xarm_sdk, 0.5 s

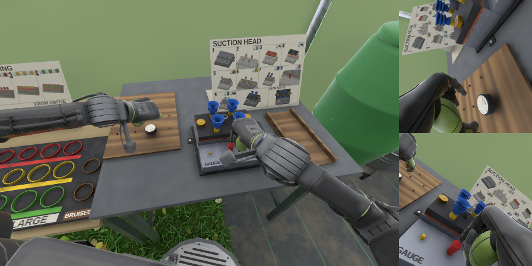R 434 -32 105, 30 17 -94, 89 30 34, 0, tips 21 44 80, 17 48 125, 6 43 74, -10 40 66, -22 39 60. L 490 282 81, 42 39 -82, -67 74 1, 36, tips 15 -12 124, 15 -82 125, 7 -44 74, -10 -40 66, -21 -39 59. Base. Head 10 49. Camera 98 15 511, 65 12 -75, 18 -98 0
right.set_servo_cartesian([434.1, -32.4, 104.6, 159.9, -3.4, 110.1])
right.set_gripper_position(0)
right.move_thumb(21.1, 44.0, 80.2)
right.move_index(17.1, 48.3, 124.7)
right.move_middle(5.9, 43.2, 74.0)
right.move_ring(-10.2, 40.4, 66.3)
right.move_little(-22.2, 38.9, 60.0)
left.set_servo_cartesian([489.6, 281.9, 81.3, 179.5, 35.0, -138.2])
left.set_gripper_position(316)
left.move_thumb(15.0, -12.1, 124.0)
left.move_index(15.1, -81.8, 125.1)
left.move_middle(6.6, -43.8, 74.2)
left.move_ring(-9.6, -39.9, 65.7)
left.move_little(-21.1, -39.5, 59.5)
base.move(0.0, 0.0, 0.0)
head.move(10.3, 48.9)

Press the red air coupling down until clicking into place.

right.set_servo_cartesian([432.6, -32.1, 98.9, 159.9, -3.4, 110.1])
right.move_thumb(21.1, 43.9, 80.0)
right.move_index(16.8, 48.0, 124.8)
right.move_middle(5.9, 43.5, 74.2)
right.move_ring(-10.2, 40.6, 65.9)
right.move_little(-22.4, 38.8, 60.7)
left.set_servo_cartesian([489.8, 281.2, 81.7, 179.5, 35.0, -138.2])
left.set_gripper_position(314)
left.move_thumb(15.1, -12.2, 124.0)
left.move_index(15.2, -82.0, 125.1)
left.move_middle(6.6, -43.8, 74.3)
left.move_ring(-9.7, -39.8, 65.6)
left.move_little(-20.9, -39.5, 59.6)
base.move(0.0, -0.1, 0.0)
